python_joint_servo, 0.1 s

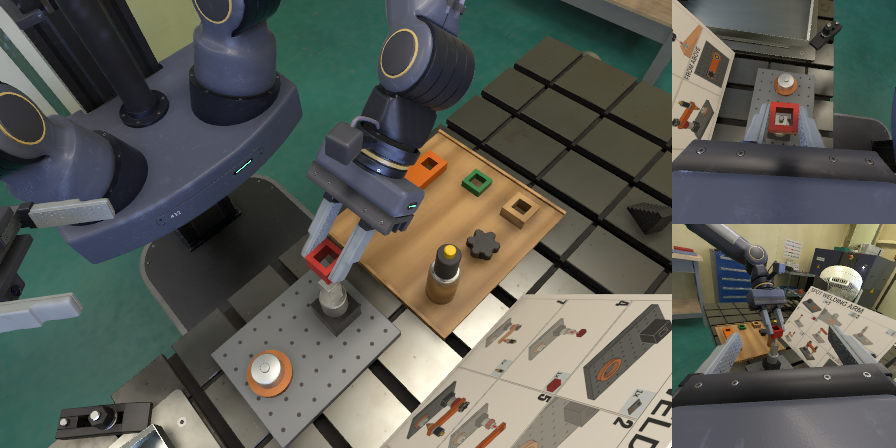R joints 34 0 1 134 77 74 21, 373 -175 285, 56 83 -7, 81 -52 27, 110. L joints 20 39 42 98 -3 42 108, 484 5 177, 4 -70 -71, -100 -6 0, 33. Torso joints 399. Camera 691 -108 625, -44 29 -85, 67 74 -10
right.servo_j([0.599, 0.000, 0.014, 2.337, 1.340, 1.290, 0.369])
right.gripper.move(0.110)
left.servo_j([0.341, 0.680, 0.736, 1.706, -0.044, 0.740, 1.887])
left.gripper.move(0.033)
torso.move(0.399)

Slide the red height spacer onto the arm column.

left.servo_j([0.322, 0.721, 0.733, 1.668, -0.060, 0.775, 1.859])
left.gripper.move(0.000)
